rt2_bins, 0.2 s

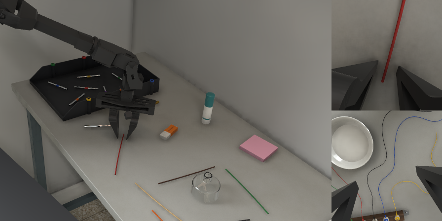R 314 -725 209, -4 4 -100, 8 100 4, 66. L 471 146 13, -11 -4 -99, -62 78 4, 22. Camera -118 -470 665, 65 52 -55, 67 -73 9

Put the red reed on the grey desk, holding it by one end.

0 128 128 128 128 128 128 0 128 129 132 130 129 128 88
